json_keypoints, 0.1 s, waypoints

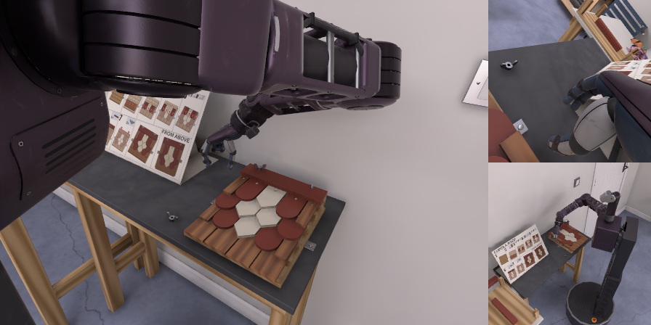R 449 -130 112, 0 0 -100, 4 100 0, 44, tips 13 11 105, 20 68 105, 5 68 105, -9 33 56, -19 33 49. Base. Camera -153 -272 475, 86 11 -50, 16 -98 6
{"arm": {"points": [449.1, -130.6, 232.3, 448.2, -162.1, 112.2, 450.6, -98.2, 112.4], "thumb": [12.7, 11.3, 104.5], "index": [20.0, 67.7, 105.3], "middle": [5.3, 68.0, 105.3], "ring": [-8.5, 33.5, 55.6], "little": [-18.5, 33.5, 49.4]}, "base": [0.0, 0.0, 0.000]}

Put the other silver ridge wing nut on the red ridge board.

{"arm": {"points": [416.8, -103.8, 232.4, 425.1, -135.2, 112.5, 408.2, -73.3, 112.3], "thumb": [12.8, 11.0, 104.6], "little": [-18.4, 33.5, 49.5]}, "base": [0.1, -0.3, 0.000]}
